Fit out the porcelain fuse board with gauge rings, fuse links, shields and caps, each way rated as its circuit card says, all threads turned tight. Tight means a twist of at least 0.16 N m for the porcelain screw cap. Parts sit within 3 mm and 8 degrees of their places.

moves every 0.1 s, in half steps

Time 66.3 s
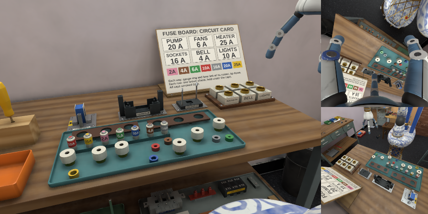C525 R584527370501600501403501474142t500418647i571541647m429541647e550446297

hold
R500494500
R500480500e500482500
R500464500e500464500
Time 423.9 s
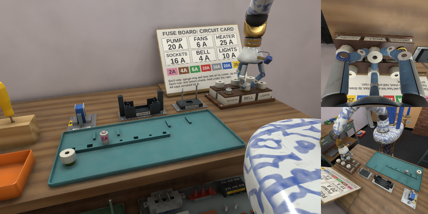C525 R586572452500600500405500532031t500478646i522512646m479511646e574464384

R500502500498614498500
R498502500498614500500
R498502500498612500500
R500502500500612498500e464514502
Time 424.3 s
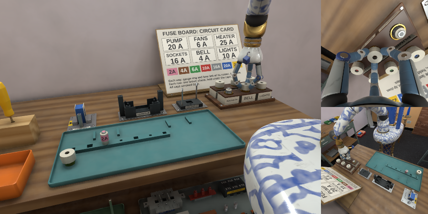C525 R586572452500600500459500591031t500477646i522511646m480511646e568466385

R500502500498614498500i475490488m523485487
R500504500498614500500
R500504500498614500500
R500504500498614498500e469520501
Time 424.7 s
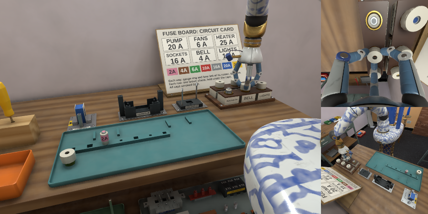C525 R586572452500600500539500592031t500477646i521512646m479511646e561469385

R500504500498612498500
R500504500498612498500
R502504500498612498500
R502506500498614498500e473524500
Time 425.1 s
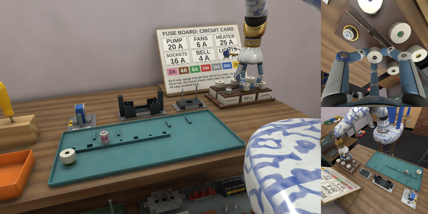C525 R586572452500600500594500535031t500477646i521512646m479511646e556473385

R502506500498614498500
R502506498498614498500i476491488
R502506498498614498500e478524501
R502506498498614498500t500509496i487495495m512492494
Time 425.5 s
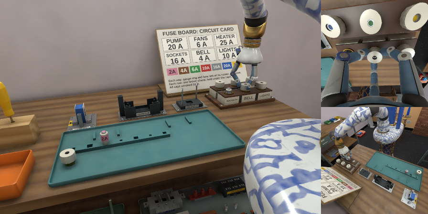C525 R585572452500600500589500455031t500477646i521512645m479511646e551478385

R502506498498614500500t500501500i500500501m501500500
R502506498498588500500t500499500i501500500m499501500
R502506498498544500500t500499500i501501500m499501500
Rt500498500i501502500m498501500
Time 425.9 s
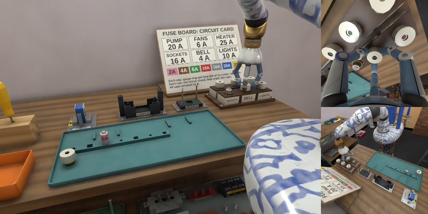C525 R586572452500600500556500417035t500475646i523512646m478512646e549481385

Rt500498500i501502500m497501500
R502500498500500498500t500497500i503502500
Ri502501500m498501500
R500500500500500500500
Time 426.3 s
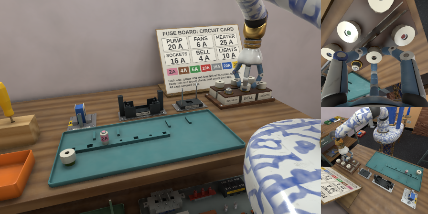C525 R586573452501600500556500417041t500471646i525514646m475513646e548481385

R500500500500476502500t500499500m498501500e500502502
R500500500500432502500t500499500i501501500m499502500
R500500500502400500500t500499500m499502500
R500498500502388500500t500499500
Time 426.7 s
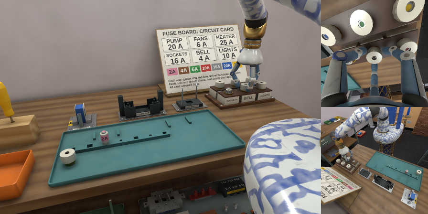C525 R586573452500600500585500447043t500471646i526515646m474515646e550479385

R500498500502386502500
R500498500502386502500e521482501
R500498500502386502500t500499500
R500498500502386502500
